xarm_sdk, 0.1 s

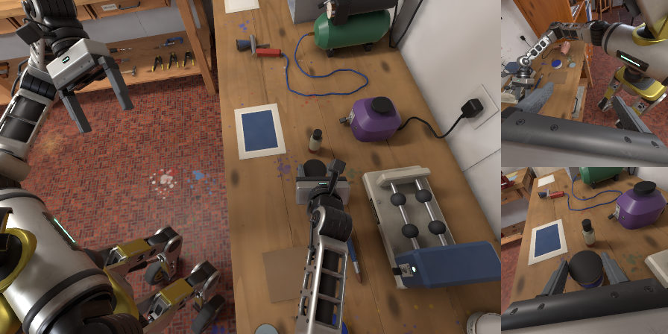R 574 -297 110, 65 49 -58, 60 -80 0, 60. L 326 52 345, -40 -73 -55, -66 65 -38, 110. Camera 292 -383 717, 28 33 -90, 62 -78 -9
right.set_servo_cartesian([573.7, -296.6, 110.1, -179.8, -54.4, 36.8])
right.set_gripper_position(466)
left.set_servo_cartesian([326.2, 51.7, 344.7, -145.4, -48.2, -161.6])
left.set_gripper_position(850)

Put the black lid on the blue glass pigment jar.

right.set_servo_cartesian([573.6, -296.4, 107.2, -179.7, -54.3, 36.8])
right.set_gripper_position(389)
left.set_servo_cartesian([326.2, 51.7, 344.8, -145.4, -48.2, -161.6])
